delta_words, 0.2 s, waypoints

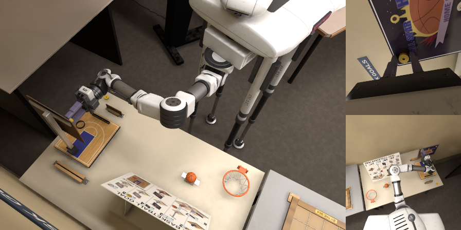R -364 855 480, -49 -1 -87, 3 100 -3, 33. Base. Camera 1220, 2 86 51, 100 -2 0

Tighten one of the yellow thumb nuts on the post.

R near 1 tipaway 28 cw 1 tipleft 49 open 1 B500500500
